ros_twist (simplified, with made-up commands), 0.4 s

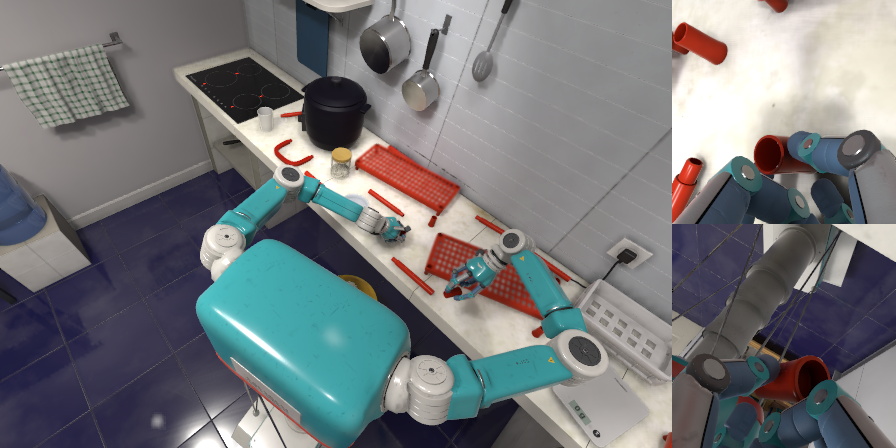R 397 -255 170, -49 34 -81, -58 -82 1, 19, tips 0 -13 123, -17 0 79, 0 20 128, -33 0 123. L 594 -11 44, 61 -43 -67, -58 -82 0, 17, tips 0 12 122, -17 0 79, 0 -18 127, -33 0 123. Base. Camera -208 -181 1021, 55 31 -78, 56 -83 6

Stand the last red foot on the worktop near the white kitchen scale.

right_twist: {linear: {x: 0.000, y: 0.000, z: 0.000}, angular: {x: 0.00, y: 0.00, z: 0.00}}
right_gripper: {position: 0.004}
right_thumb: {thumb_x: 0.000, thumb_y: 0.000, thumb_z: 0.000}
right_index: {index_x: 0.000, index_y: 0.000, index_z: 0.000}
right_middle: {middle_x: 0.000, middle_y: 0.000, middle_z: 0.000}
right_ring: {ring_x: 0.000, ring_y: 0.000, ring_z: 0.000}
left_twist: {linear: {x: 0.005, y: 0.001, z: 0.001}, angular: {x: 0.01, y: -0.02, z: 0.00}}
left_gripper: {position: 0.002}
left_thumb: {thumb_x: 0.000, thumb_y: 0.000, thumb_z: 0.000}
left_index: {index_x: 0.000, index_y: 0.000, index_z: 0.000}
left_middle: {middle_x: 0.000, middle_y: 0.000, middle_z: 0.000}
left_ring: {ring_x: 0.000, ring_y: 0.000, ring_z: 0.000}
cmd_vel: {linear: {x: 0.000, y: 0.000}, angular: {z: 0.000}}
